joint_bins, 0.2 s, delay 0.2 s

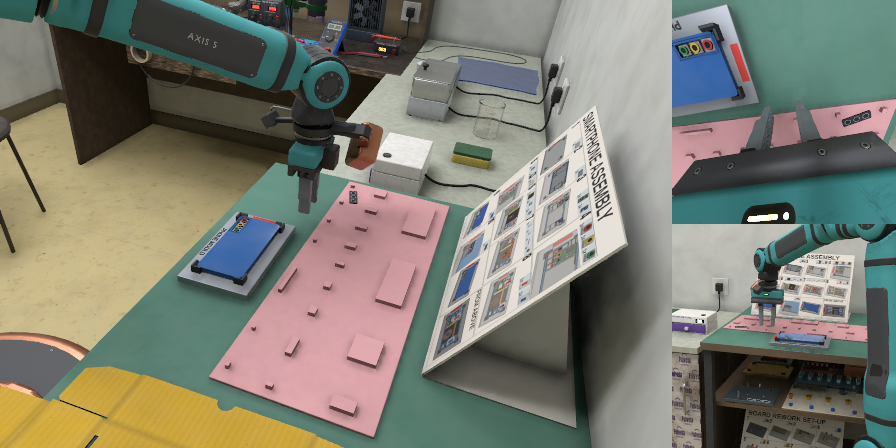R joints -45 4 108 0 69 41, 496 431 48, 0 0 -100, -6 100 0, 31. Camera 749 -311 523, -21 81 -55, 95 31 9

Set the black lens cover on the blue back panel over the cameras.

125 137 116 129 131 191 72
